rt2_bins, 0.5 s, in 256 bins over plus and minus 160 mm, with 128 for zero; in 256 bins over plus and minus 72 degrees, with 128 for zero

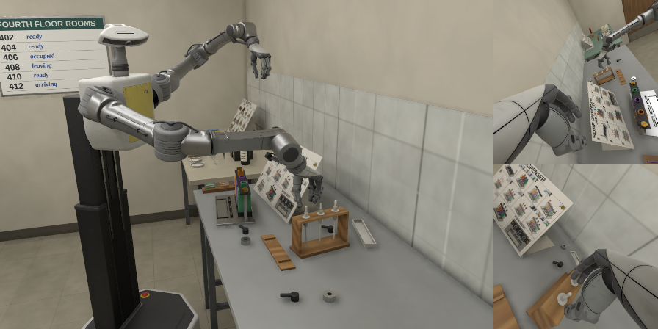R 820 -197 1040, 0 0 -100, 61 79 0, 47, tips 13 19 134, 26 83 136, 7 82 135, -11 43 71. L 532 417 1406, 0 0 -100, -82 57 0, 33, tips 14 -26 134, 25 -75 136, 7 -75 135, -11 -44 71. Base. Camera 941 -1422 1550, -24 92 -30, 97 25 -3

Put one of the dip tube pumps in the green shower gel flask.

0 129 127 109 128 128 128 170 129 133 128 128 121 128 128 123 128 128 128 128 128 128 128 128 128 128 173 128 128 128 128 128 128 128 128 128 128 128 128 128 128 128
